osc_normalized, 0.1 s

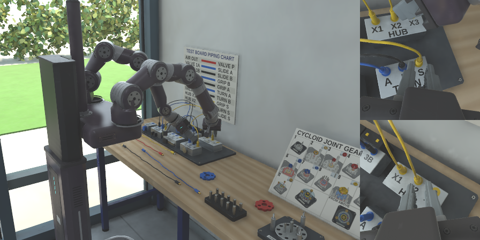R 644 -61 840, 48 43 -77, 67 -74 1, 19. L 513 -50 841, 61 -29 -74, -43 -90 0, 19. Base. Camera -572 -1418 1517, 56 77 -31, 81 -59 1

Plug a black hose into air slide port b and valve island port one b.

[-0.047, -0.117, 0.039, 0.000, 0.000, 0.000, 0.60, -0.055, 0.020, 0.031, 0.040, 0.024, -0.127, 0.59, 0.000, 0.000, 0.000]
